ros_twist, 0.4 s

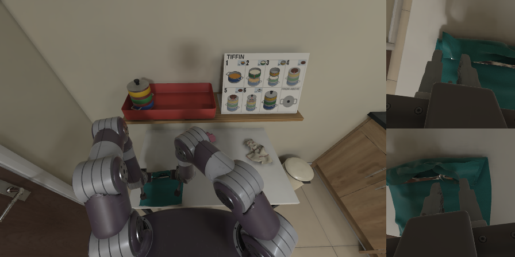R 383 106 76, 37 35 -86, 11 -94 -33, 25. L 377 276 79, 48 13 -87, 8 -99 -10, 25. Base. Head 0 48. Camera 21 2 891, 67 0 -74, 0 -100 0

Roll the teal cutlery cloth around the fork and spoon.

right_twist: {linear: {x: -0.013, y: -0.002, z: 0.045}, angular: {x: -0.25, y: 0.27, z: 0.00}}
right_gripper: {position: 0.025}
left_twist: {linear: {x: -0.012, y: 0.003, z: 0.046}, angular: {x: -0.07, y: 0.33, z: 0.00}}
left_gripper: {position: 0.025}
cmd_vel: {linear: {x: 0.000, y: 0.000}, angular: {z: 0.000}}
head: {pan: 0.00, tilt: 0.00}
